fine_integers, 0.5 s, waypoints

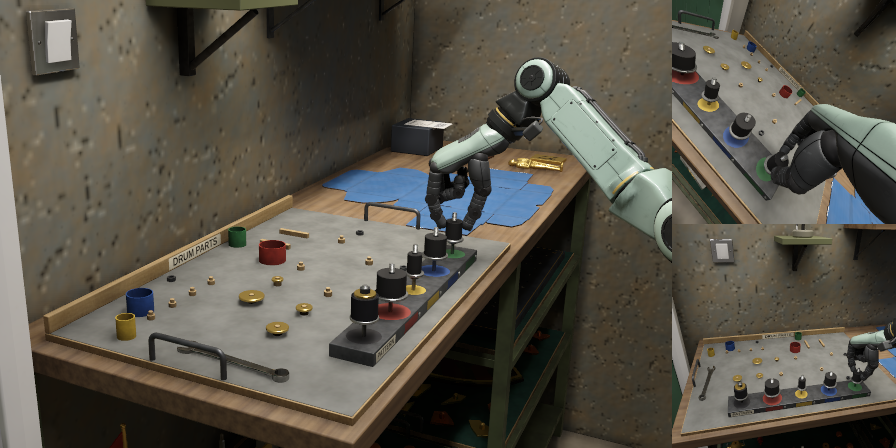R 461 -27 93, 0 0 -100, 91 42 0, 11, tips 19 36 149, 21 78 150, 8 54 76, -14 51 67. Base. Camera -164 1154 514, 57 -76 -31, -80 -60 1
46077,-2658,9273,16850,26498,-21,1101,1950,3577,14859,2051,7769,14970,848,5408,7621,-1356,5114,6720,0,0,0

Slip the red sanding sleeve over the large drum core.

46066,-2657,9290,16849,26496,-22,1811,1922,3018,14879,1941,8249,14991,847,5313,8028,-1356,5014,7120,14,0,3
